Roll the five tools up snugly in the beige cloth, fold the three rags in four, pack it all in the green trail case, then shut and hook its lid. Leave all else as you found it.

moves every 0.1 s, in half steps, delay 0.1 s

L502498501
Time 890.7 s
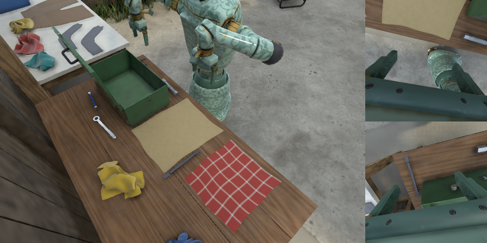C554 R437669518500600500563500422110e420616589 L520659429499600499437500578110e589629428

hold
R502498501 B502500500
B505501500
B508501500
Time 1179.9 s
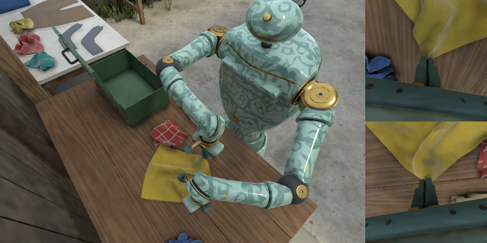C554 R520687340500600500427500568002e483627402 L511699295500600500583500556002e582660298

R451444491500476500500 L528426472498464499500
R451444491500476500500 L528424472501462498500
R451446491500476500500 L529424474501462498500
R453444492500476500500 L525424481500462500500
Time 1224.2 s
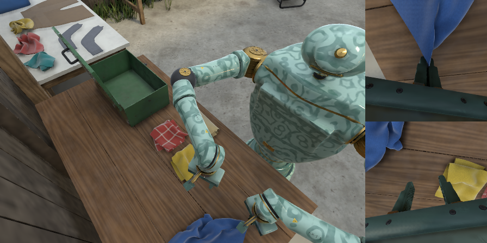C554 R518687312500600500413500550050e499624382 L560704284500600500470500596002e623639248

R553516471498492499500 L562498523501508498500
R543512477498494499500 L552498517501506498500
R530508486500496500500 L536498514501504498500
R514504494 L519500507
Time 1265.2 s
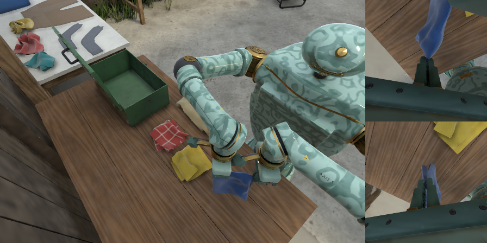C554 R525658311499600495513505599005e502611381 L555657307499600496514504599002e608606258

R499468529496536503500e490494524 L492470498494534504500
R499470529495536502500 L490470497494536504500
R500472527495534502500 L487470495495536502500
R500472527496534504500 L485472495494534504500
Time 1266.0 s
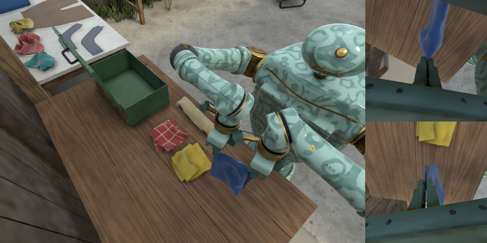C554 R525645322491599489561514578005e499607392 L549645304491599490561513579002e606604261

R506484519496528503500 L485484495496528503500
R506488514496522503500 L487488495496522503500
R504492511497516501500 L490492497496518503500
R501494507500510500500 L495494497
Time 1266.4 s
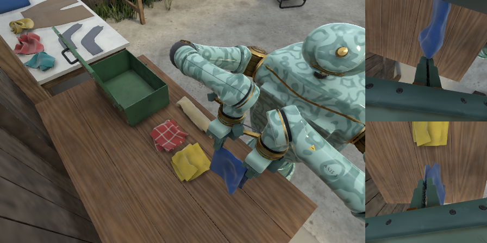C554 R526642326487598488574517565005e498605394 L546642303487599489574517565002e604606261

hold
hold
hold
hold
B500498500
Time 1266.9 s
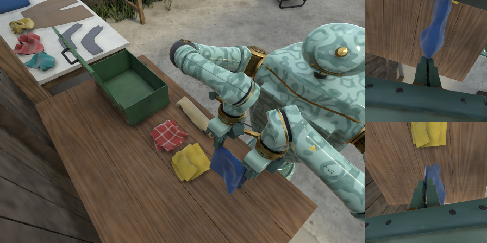C554 R526642326487599489576517563005e499605394 L545642303486599489576517563002e604607261

B500494500
B500489500
B500483500
B500478500
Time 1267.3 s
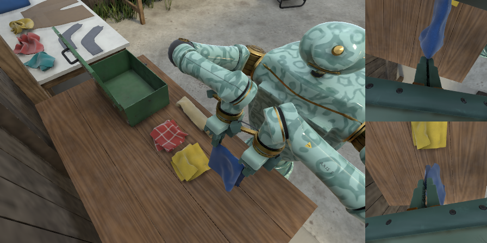C554 R524642329487599489576517563005e497605396 L543642306486599490576517563002e602607263

B499473500
B499468500
B500463500
B500459499
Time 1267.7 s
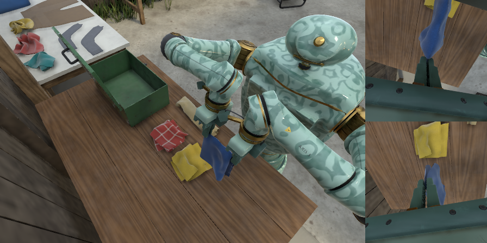C554 R516642339487599489576517563005e490605405 L536641315486599490576517563002e595607272

L499500502 B499455499
B499451500
B499447500
B499444500
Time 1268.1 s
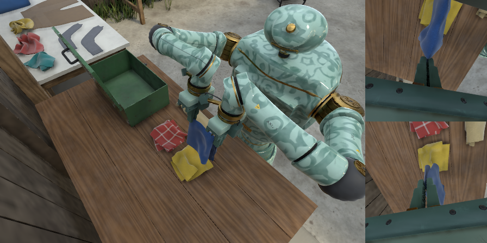C554 R504642355487599489576517563005e478605420 L523642331486599490576517563002e584607287

B500441500
B500439499
B499437499
B499435500
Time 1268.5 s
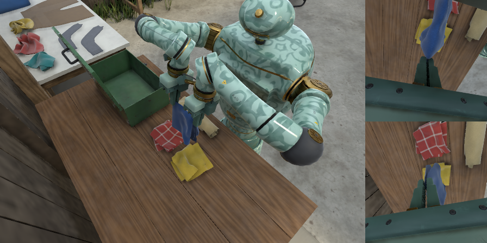C554 R488642375487599489576517562005e463605440 L507642352486599490576517563002e568607306

B499434500
B499434499
B499434499
B499433500
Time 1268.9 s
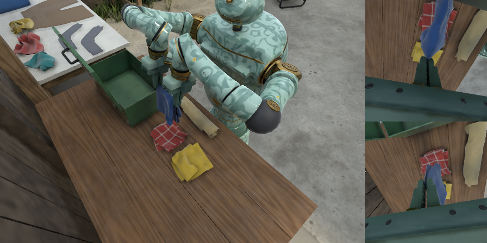C554 R471642398487599489576517562005e446605463 L490642374486599490576517563002e551607329

B499434500
B499435500
B499436499
B499438499
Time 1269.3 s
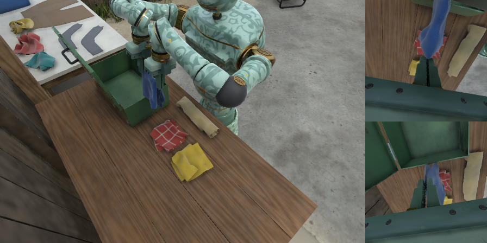C554 R453642420487599489576517562005e429605485 L473642397486599490576517563002e533607351

B500441500
B500444500
B499447500
B499450500
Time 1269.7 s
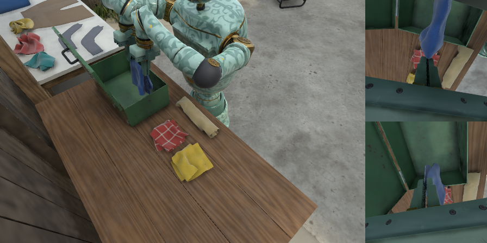C554 R438642440487599489576517562005e413605506 L457642417486599490576517563002e517607371

B499453499
B499457499
B500462500
B500467500
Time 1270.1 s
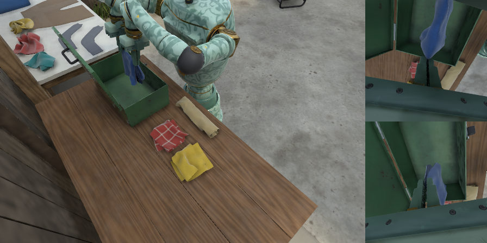C554 R426642456487599489577517562005e401605522 L445642433486599489576517563002e505607388

B500472500
B500476500
B500481500
B499487500
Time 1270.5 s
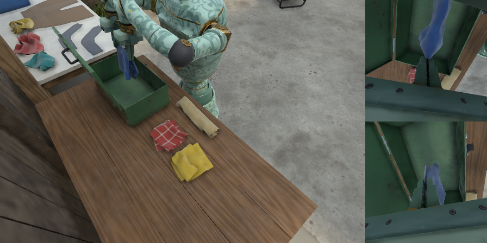C554 R419642465487599489577517562005e393605532 L438642441486599490576517563002e497607398

B499493500
hold
hold
hold
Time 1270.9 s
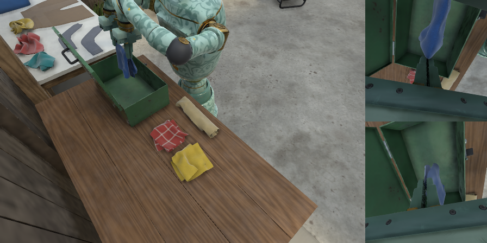C554 R417642467487599489576517562005e391605535 L437642444486598490576517563002e495607401

hold
hold
R491510495498500504500 L491510495496500503500
R479522489494500508500 L479522489495500506500
R468534484492500512500 L468534484490500511500
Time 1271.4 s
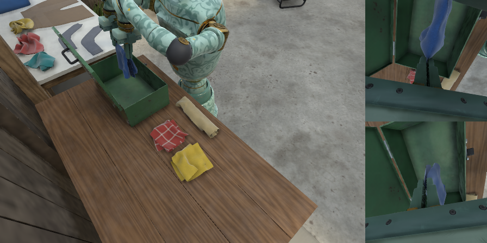C554 R417643466486598489576518562005e390605535 L436642443486598489576518562002e495607401

R464540482491500513500 L464540482489500512500
R465542480489500512500 L463542479488502514500
R465544480489500512500 L466544478488502514500
R467546481488500514500 L467546481487500513500
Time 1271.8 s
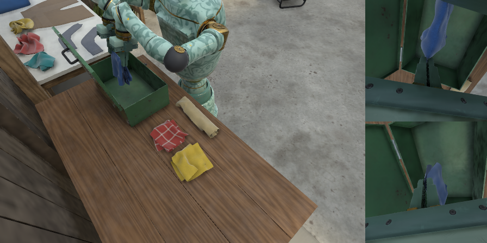C554 R409651462478596482574529560005e388610536 L428651439478596482574528561002e492615400

R469546482488500514500 L469548482487500513500e489556499
R471548483492500512500 L471548481490500511500
R471548481494500508500 L472548479493500510500
R472550479495500506500 L472552479494500508500
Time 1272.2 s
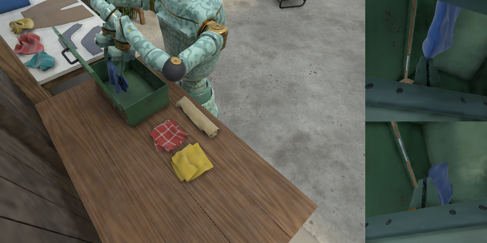C554 R402661458469592475571540558005e387617537 L421661435470592475571539558002e489627400

R475550483495500506500 L476554481495500506500
R480552487495500506500 L480554486495500506500
R485552490495500506500 L486552488495502506500
R490552493 L492550494496502504500
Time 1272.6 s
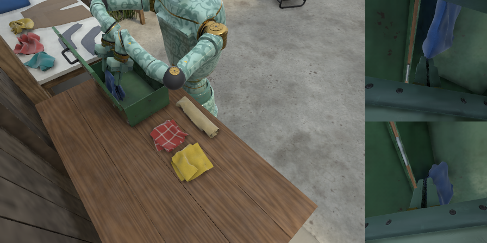C554 R397673454465589471569545556005e386625536 L416672431466590472569544557002e489638400

R495546497 L497548496e505544503
R499538502 L499540497e504538504
R501528503 L500528500
R502514501 L502514501
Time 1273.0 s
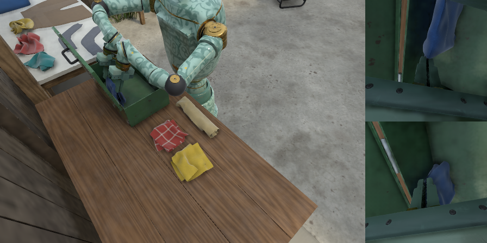C554 R395683453464588470568547556005e385631536 L414682430464588471569547555002e490647401

hold
R500500500
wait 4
R499496502
hold
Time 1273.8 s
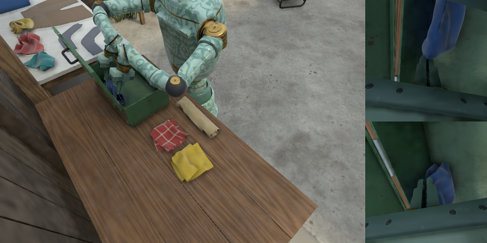C554 R395685453464588470568547556005e386633536 L414684430464588471569547555002e490648401

hold
hold
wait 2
R509504509503500499500 L510504507501498498500
R519510516504500497500 L520508514
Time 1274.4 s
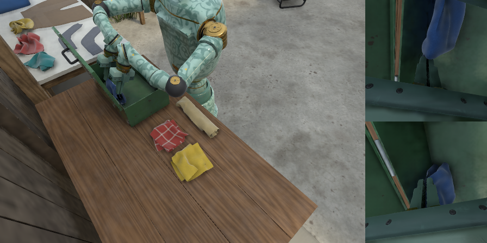C554 R395685453464588470568547556005e385632536 L414684430464588471569547556002e490648401

R527516523504502496500 L528514521504500497500
R532518525505502494500 L532518525505500494500
R534522526506500492500 L534524526507500490500
R532528525507500490500 L532526525508500488500
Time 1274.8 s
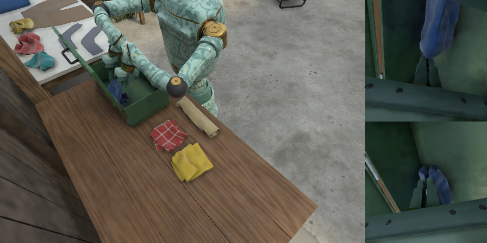C554 R401688458467591474571542557005e385634536 L420688435467590473570543557002e491648400

R530532524510500489500 L532530525510500489500
R530532524510500489500 L531532523510500489500
R531534523510500489500 L529534522508500488500
R527534523510500489500 L527534523508500488500
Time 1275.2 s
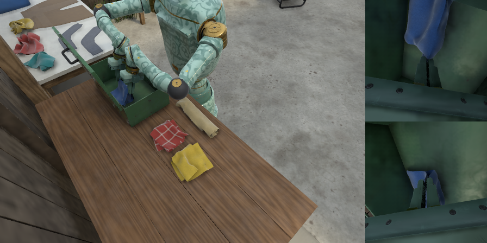C554 R408695463474594480573533560005e385637537 L427695439474594480573533560002e493651400

R527536523509500487500 L527536523509500487500
R525536522508500488500 L528536521511500488500
R524532519509500491500 L524532519509500491500
R521528515509500491500 L521528515506500492500
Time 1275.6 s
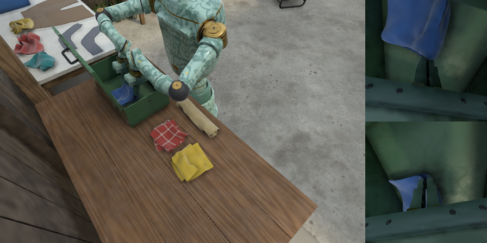C554 R413703467482597486576523561005e386643538 L432703444483598486575522562002e493654401

R516524513506500492500 L516524513506500492500
R511518510504500493500 L512518511505500494500e504518504
R506510505 L508510506
hold
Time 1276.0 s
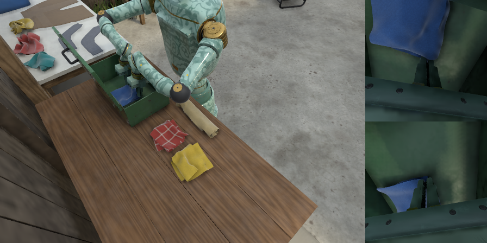C554 R416708470488599490577516562005e386646538 L435707446487599490576516562002e495658401

hold
hold
R500500500500500500535 L500498500501500498538
hold
hold
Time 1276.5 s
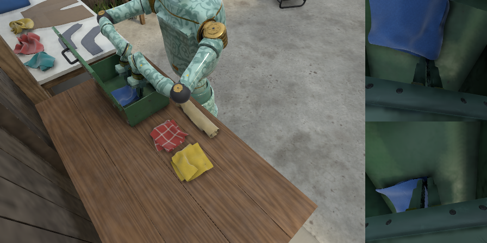C554 R416708470488599490577516562023e386647538 L435708446488599490576516563019e495658402

R502498501
hold
hold
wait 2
R503474504504500496500 L503474504504500497500
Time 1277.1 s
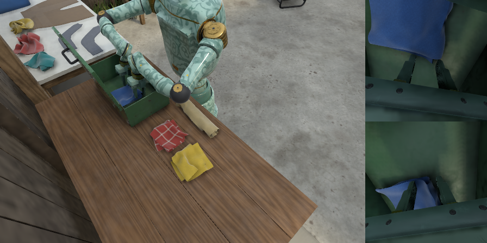C554 R417708470488599490577516562040e386646538 L435707446488599490577515563040e495658402

R504446504509500491500 L504446504506500492500
R504418504510496489500e494444495 L505418503508500488500
R504400504510492489500 L506400501510500489500
R502388505506488492500 L505388498509502491500
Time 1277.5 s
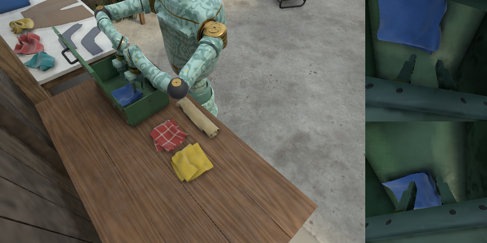C554 R417695470494600496576507564040e386640537 L436695447494600495577508563040e493650400

R500388509505486494540 L506388496506502492540e493416492
R497408510505484494540 L509408496504502493540
R495432509504480496539 L510434494503500495540
R495452513504472497500 L512452490502500496527
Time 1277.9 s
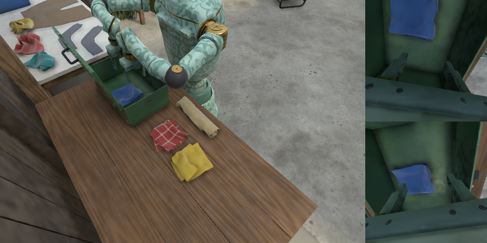C554 R417674472499600499569501573080e385626538 L438674446499600499579502562080e491633398

R496462516503466499500 L516464490
R498468521500466500500 L521470490
R498472526500466500500 L526472489
R498476526500464500500 L529474488500502500500
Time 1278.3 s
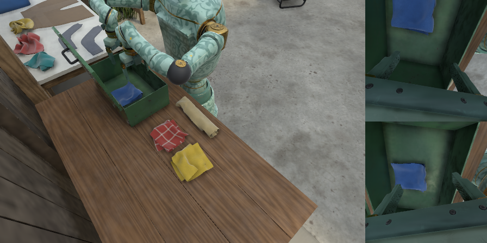C554 R416666476500600500549500587100e385619541 L442667444500600500578501562100e494626396

R500478527502464501500 L530478489
R502480528502464501500 L531482491
R502484528500464500500 L530484490
R504488527500464500500 L528486494
